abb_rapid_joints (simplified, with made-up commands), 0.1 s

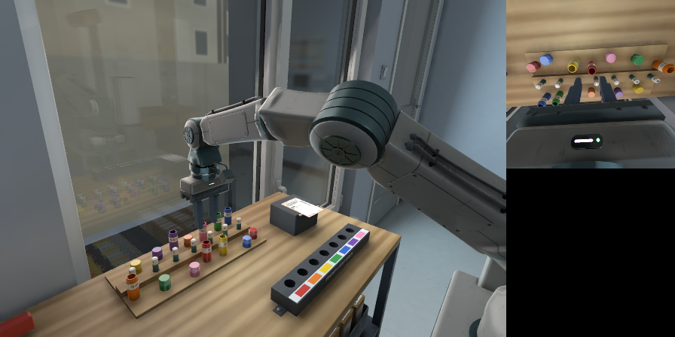R joints 53 54 -46 65 37 74 -6, 219 -622 126, 1 0 -100, 100 0 1, 34. Torso joints 466. Base. Camera 610 -119 485, -70 -63 -33, -67 74 2
MoveAbsJ [53.4,54.3,-45.7,65.4,37.5,74.2,-6.1], v10, fine, tool0;
g_MoveTo 33.8;
Set_torso [465.8];
Set_base [0.0,0.0,0.0];

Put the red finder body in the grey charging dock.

MoveAbsJ [53.3,56.0,-44.9,67.2,38.6,70.9,-7.1], v300, fine, tool0;
